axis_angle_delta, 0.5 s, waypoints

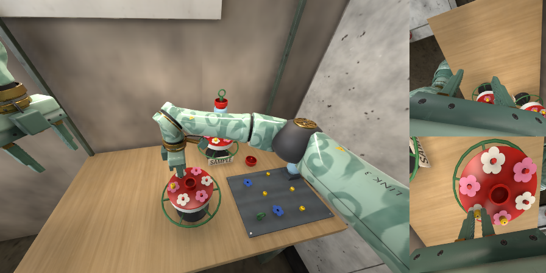R 465 87 148, 0 0 -100, -98 -18 0, 14. L 379 340 316, 1 0 -100, 95 -32 1, 60. Base. Head 0 38. Camera 160 0 540, 79 0 -61, 0 -100 0

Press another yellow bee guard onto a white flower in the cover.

right position: 0.1 -0.1 0.8; rotation: 0.10 0.12 0.99 0.6; gripper: 2.9
left position: 0.0 -0.1 0.0; rotation: 0.03 0.16 0.99 0.9
base: 0.0 0.0 0.0
head: -0.1 0.0
